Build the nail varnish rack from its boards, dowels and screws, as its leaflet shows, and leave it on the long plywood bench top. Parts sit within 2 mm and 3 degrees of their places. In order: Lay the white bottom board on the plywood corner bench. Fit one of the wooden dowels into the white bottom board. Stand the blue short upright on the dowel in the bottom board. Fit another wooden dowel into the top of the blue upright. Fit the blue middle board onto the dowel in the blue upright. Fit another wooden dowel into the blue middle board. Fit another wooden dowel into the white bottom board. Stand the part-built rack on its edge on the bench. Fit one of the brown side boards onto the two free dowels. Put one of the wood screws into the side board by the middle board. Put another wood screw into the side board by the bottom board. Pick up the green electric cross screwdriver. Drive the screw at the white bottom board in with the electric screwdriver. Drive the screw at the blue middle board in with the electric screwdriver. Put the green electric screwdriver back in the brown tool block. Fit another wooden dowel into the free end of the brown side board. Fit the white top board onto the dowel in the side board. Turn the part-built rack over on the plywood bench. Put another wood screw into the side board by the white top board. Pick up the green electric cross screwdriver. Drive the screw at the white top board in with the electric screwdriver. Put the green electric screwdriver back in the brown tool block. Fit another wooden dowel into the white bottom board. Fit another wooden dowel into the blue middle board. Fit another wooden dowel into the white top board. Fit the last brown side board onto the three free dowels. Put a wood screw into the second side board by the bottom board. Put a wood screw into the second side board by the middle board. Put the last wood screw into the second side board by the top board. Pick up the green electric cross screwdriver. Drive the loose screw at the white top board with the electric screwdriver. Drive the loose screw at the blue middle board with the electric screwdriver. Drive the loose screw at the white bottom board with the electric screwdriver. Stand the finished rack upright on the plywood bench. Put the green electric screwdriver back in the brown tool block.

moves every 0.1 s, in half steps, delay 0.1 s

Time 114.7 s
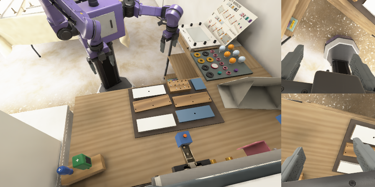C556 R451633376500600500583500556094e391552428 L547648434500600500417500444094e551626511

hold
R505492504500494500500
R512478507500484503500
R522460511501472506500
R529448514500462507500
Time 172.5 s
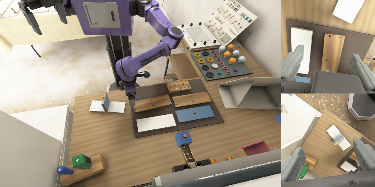C556 R419570367482598503557508582094e394532441 L490655343500600500484500599094e543609405

L651528475
L650532477
L650536477
L647544477
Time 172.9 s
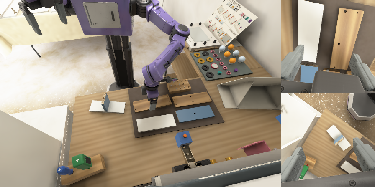C556 R420570367482598503557508582094e394532441 L516660339500600500484500599094e553609413

L645550476
L640560477
L633570479
L613586482
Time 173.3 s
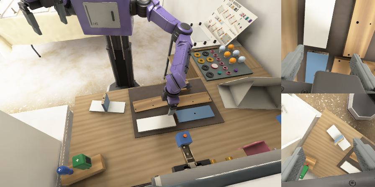C556 R419570367482598503557508582094e394532441 L540669335500600500484500599094e558610417

L588596486
L554592491
L526576495
L507546498
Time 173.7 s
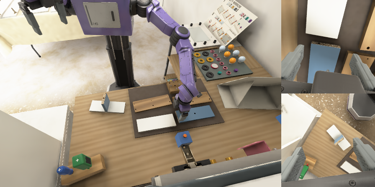C556 R420570367482598503557508582094e394532441 L555684333500600500484500599094e555614416

hold
L497506500
hold
hold
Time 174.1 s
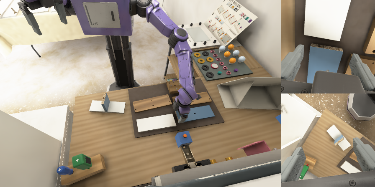C556 R419570367482598503557508582094e395532441 L555688333500600500484500599094e553616415

hold
L500516497
L500534497500498500500
L500546497
L501546498
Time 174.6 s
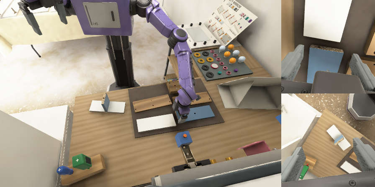C556 R419570367482598503557508582094e395532441 L555691333500600500484500599094e552617415

L501542498
L502538501
L500526500
hold
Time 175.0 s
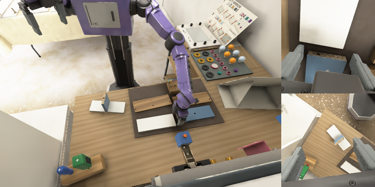C556 R419570367482598503557508582094e395532441 L555698332500600500483500599094e549620413

hold
hold
L500498500500500500460
L500498500500500500460
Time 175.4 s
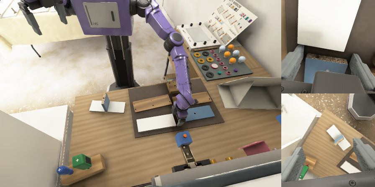C556 R419570367482598503557508582094e395532441 L555700332500600500483500599094e548621413

L500498500500500500460
L500500500500500500490
L500500500500500500490
L500500500500500500490
hold
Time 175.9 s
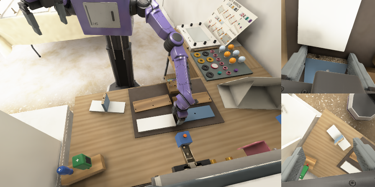C556 R419570367482598503557508582094e395532441 L555700332500600500483500599080e548621413

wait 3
R500504500501492506500 L499474502
R501508498503482512500 L499448502e524488511
R501512498506474519500 L499420502500502500500
R501512498506468525500e523510492 L493404502499508502500
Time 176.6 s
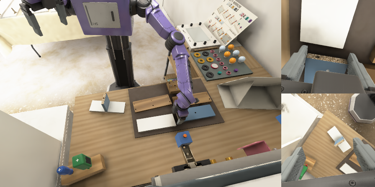C556 R420571367478598503552510585094e395532440 L555695332500600500483500599080e550620413

R500518497508458533500e517510488 L478392506496526505500
R499522494510446540500e514510488 L459388512496544509500
R500526493511440546500e513510490 L444396515495558514500
R503526492510436547500e512508494 L440412517494564515500
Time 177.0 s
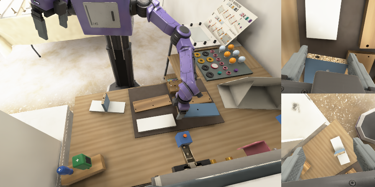C556 R420574366459591499526513596094e399534439 L551678333496600498499502600080e557614417

R505524494511436548500e507504498 L437428518492568517500
R506524492511436548500e501502498 L438438519491568516500
R504522491511436548500e502500501 L436444519491568516500
R506522489511434548500e494498501 L436448519491568516500
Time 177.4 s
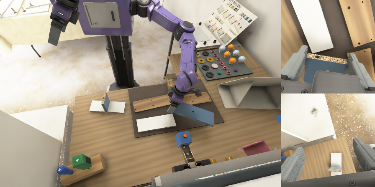C556 R421578365438577485486508599094e400535438 L541666336485599497537509593080e561610421

R507520490511434548500e494496505 L433450520491568516500
R509520492511436548460e494492511 L436452519491568516500
R509520492512436547460 L434452521491566516500
R510518490512436547464e484492508 L436454522491566516500
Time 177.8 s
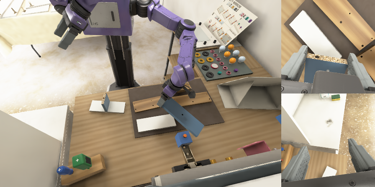C556 R422582363428559463450493586061e400534438 L530657339474597500569518570080e562607421

R510518490512436547500e476492505 L433454523491566516500
R513518490510436547500 L433456523491568516500
R513518490510436547500 L430456523491568516500
R516518492510436547500 L429454525491566516500
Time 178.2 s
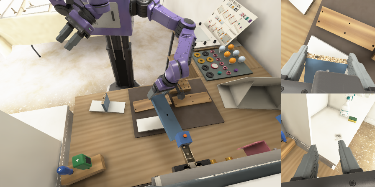C556 R424585361432543440427470561040e397533440 L518650343466594507588529537080e561605420

R518518493511434548500 L429452525488566516500
R518518493512436547500 L428452526488566516500
R518520493512436547500 L425448527490568517500
R518520493512436547500e454494505 L422448527491566516500
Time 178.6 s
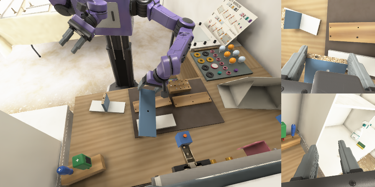C556 R427588359449530419421445529040e393531442 L506642347462591516592539499080e559603416

R520522493511434548500e442500497 L420446527491566516500
R522522494511434548500 L418444529490566517500
R521524496511436548500 L416440529490568517500
R522524497511436548500 L417438531490568517500
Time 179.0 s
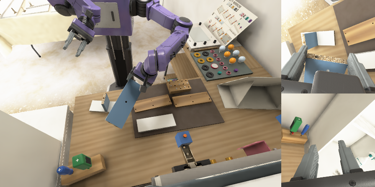C556 R430592358475525406435424497040e384530442 L493633352462589527580546462080e553599411

R524524498512436547500e428510496 L418436529490566517500
R522526497512436547500e415518487 L424438528491562516500
R522528497512436547500 L436446522492552514500
R521530496511434548500 L452458517494540511500
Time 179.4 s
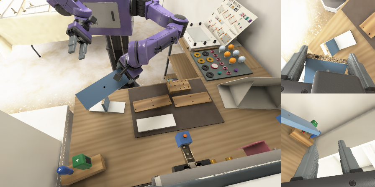C556 R434596357503529404465411472040e373531442 L480623357466587536555549433080e545593405

R524532495511434548500 L473474510497524508500
R526532495511434546500
R529536492511436546500
R529540484510440543500 L503500500498500503500
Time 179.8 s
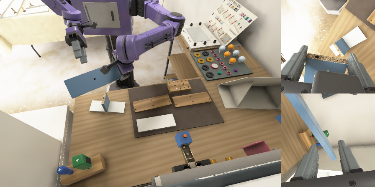C556 R438602356529539413504408460040e363534441 L475619358469586540543550425080e541589403

R529540474508456533500 L501500498
R527536468506472519500
R521524476503486510500
L500498500
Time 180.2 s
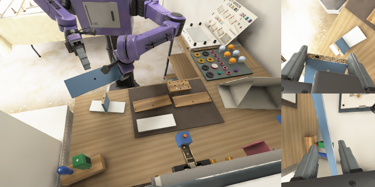C556 R443608352541549423531413461040e364536438 L475619358468586539543550424080e541590403

hold
hold
hold
hold
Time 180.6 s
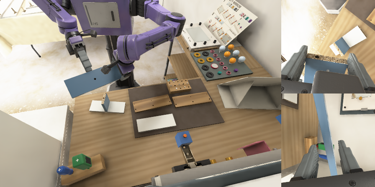C556 R444609351542550424532414461040e365536437 L475619358468586539543550425080e541590403

hold
R510512480
R520524463
R529536444
